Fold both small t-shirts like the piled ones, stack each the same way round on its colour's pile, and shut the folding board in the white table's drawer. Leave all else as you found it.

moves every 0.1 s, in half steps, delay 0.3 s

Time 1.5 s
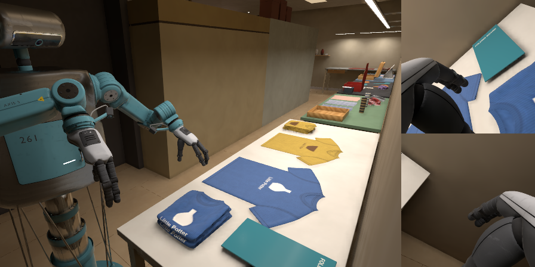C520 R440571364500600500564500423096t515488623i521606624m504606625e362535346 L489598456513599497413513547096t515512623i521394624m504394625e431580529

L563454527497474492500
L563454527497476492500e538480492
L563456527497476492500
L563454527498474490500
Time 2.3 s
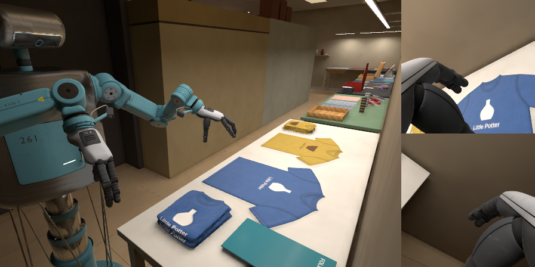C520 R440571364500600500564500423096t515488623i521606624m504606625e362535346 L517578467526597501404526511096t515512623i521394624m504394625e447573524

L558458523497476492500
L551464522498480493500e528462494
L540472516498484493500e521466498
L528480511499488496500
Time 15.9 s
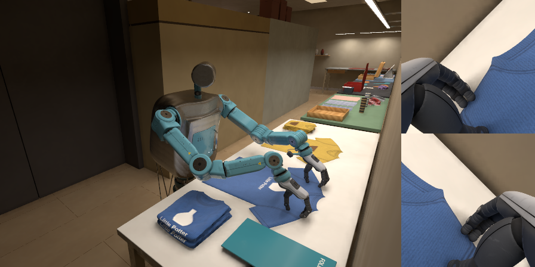C520 R588648437500600499577499437040t515519624i521574625m504574625e497611459 L629648487501600500423500563039t515481624i521426625m504426625e583616568

Ri500494500m500495500 L501508501i500505500m500505500
Rt501504500i500494500m500495500 Lt501496500i500505500m500505500
Rt501505500i500494500m500495500 Lt501496500i500505500m500505500
Ri500494500m500495500 Lt501496500i500505500m500505500
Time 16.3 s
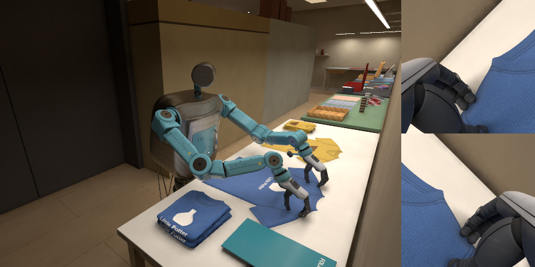C520 R588647437500600500577499437031t514521624i521568626m504568625e497611459 L629648487500600500423500563031t514478624i521432625m504432625e583616568

Rt501505500i500494500m500495500 Lt500495500i500505500m500505500
Rt500506500i500494500m500495500 Lt500495500i500505500m500505500
Ri500493500m500495500 Lt500494500i500505500m500505500
Rt500506500i500493500m500495500 Lt500494500i500505500m500505500
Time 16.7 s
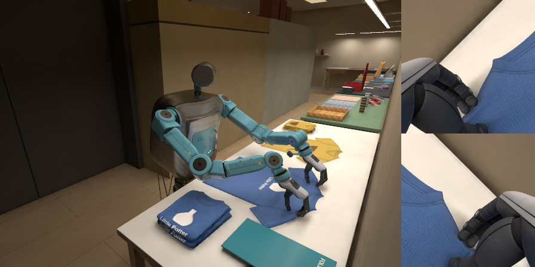C520 R588647437500600500577499437023t515523624i521561626m504561625e497611459 L629647487500600500423500563023t515476624i521437625m504438625e583616568

Rt500507500i500493499m500495500 Lt500494500i500506500m500505500
Rt501507500i500492498m500495500 Lt501493500i500506500m500505500
Rt501508499m500495500 Lt501493500i500506500m500506500
Rt501502499m500495500 Lt501492500i500507499m500506500
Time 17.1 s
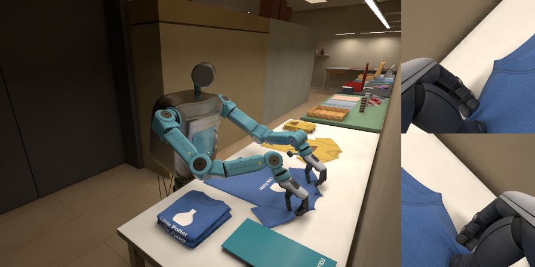C520 R588647437500600500577499437012t515527625i521554626m504555625e497611459 L629647487500600500423500563014t515472625i521443626m504444626e583616568

Rm500495500 Lt500497499i500507498m500506499
Rt501512497i499495498m500498498 Lt501486496i499508497m500504498
Rt502524492i498487494m500495496 Lt503474491i498515494m500508496
Rt504535486i497481490m501493494 Lt504464485i497520490m501510494
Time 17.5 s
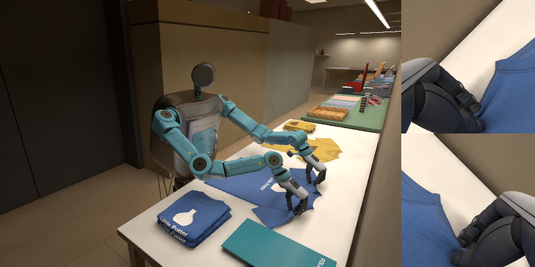C520 R588647437500600500577499437004t515531625i521549625m504550626e497611459 L629647487500600500423500563004t515468626i521449626m504450626e583616568

Lt504465484i497521489m501510494
Rm501491495 Lt504465484i496522489m501509495
Ri497480490
Rt504532485
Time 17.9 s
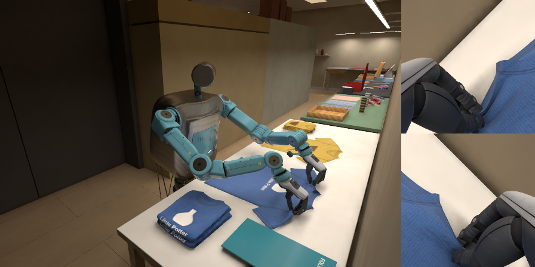C520 R588647437500600499577499437000t515534624i522548625m505549624e497611459 L629647487500600500423500563000t516465625i522452625m505453624e583616568

Rt504533485i497479489m498490495 Lt504464483i496522488m502508496
hold
Rm498489495
Ri497478489m500489494
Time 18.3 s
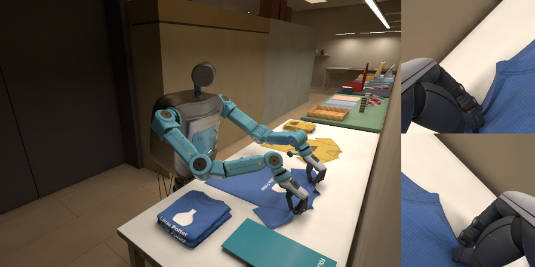C520 R588647437501600499577499437000t515534624i521548625m507550625e497611459 L629647487500600500423500563000t516464625i522452625m503456623e583616568

Rt505534485
Ri497478488
Rt504535484m503490495
R499504499 L500502500
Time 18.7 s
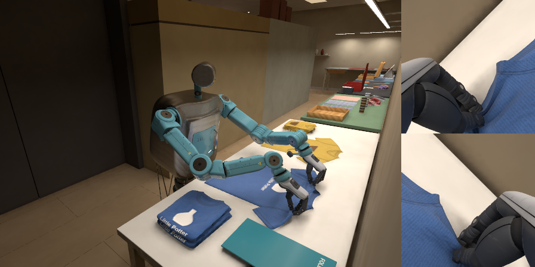C520 R588647437501600499577499437000t515534624i521548625m502548624e497611459 L629647487500600500423500563000t516464625i522451625m505455624e583616568

R497496500 L499496501
R497484500 L497484503499500499500
R496470501500500497500 L496470504
R494460503499500496500 L496460504499500499500
R494454503497500497500 L496454504497500497500
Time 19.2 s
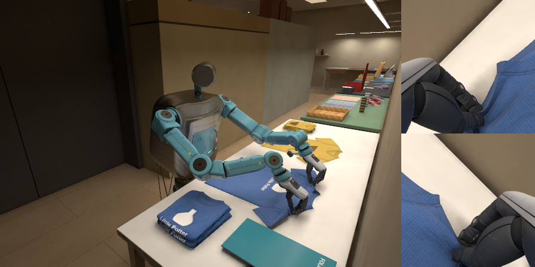C520 R587647437500600500577500437000t515535624i521548625m503546624e496611459 L629647487500600500423500563000t516464625i522451625m505455624e584616569

R494450503497500497500 L496452504
R494450503497500497500 L496450504497500497500
R494452503497500497500 L496450504
R496452504e500478489 L496452504499500496500
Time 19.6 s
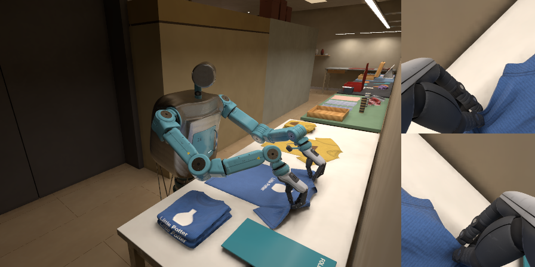C520 R587638438503600498577497437000t515535624i522548625m503546624e495609457 L628638488502600498423503563000t516464625i522451625m505455624e585614569

R496452504499500499500 L496452504
R496452504497500497500 L496452504497500497500
R494456503 L496456504
R494462503499500499500 L496464504499500499500
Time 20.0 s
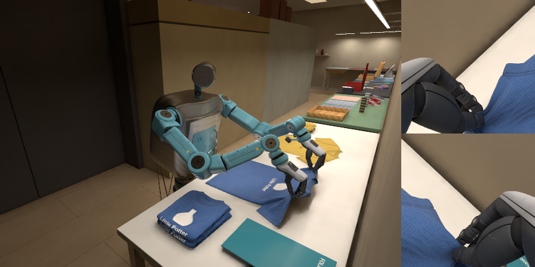C520 R586627439505600496577494437000t515535624i522548625m503546624e496605455 L627627489505600497423506563000t516464625i522451625m505455624e587611569

R496472501 L496472501
R499480501499500499500 L499478501
R500488500 L500488500
L500496500499500499500
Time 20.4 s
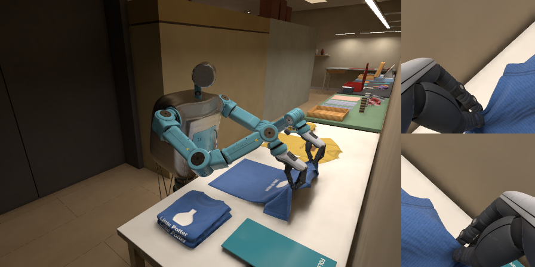C520 R585618440506600495577492437000t515535624i522549625m503546624e496602454 L626618490506600495423508563000t516464625i522451625m505455624e588608568

hold
hold
hold
hold
